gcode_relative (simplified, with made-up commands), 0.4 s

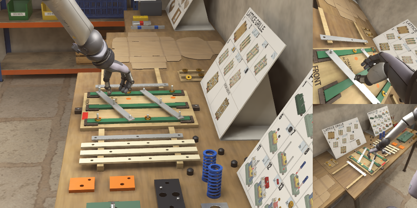R 464 -204 66, -3 13 -99, 96 28 0, 28, tips 13 19 105, 18 60 105, 4 59 105, -10 60 102. Base. Camera 113 -1562 628, 30 86 -40, 94 -33 1

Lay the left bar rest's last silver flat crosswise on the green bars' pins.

G91 G1 X40.2 Y58.5 Z2.4 A-0.9 B0.1 C25.2 S28.1
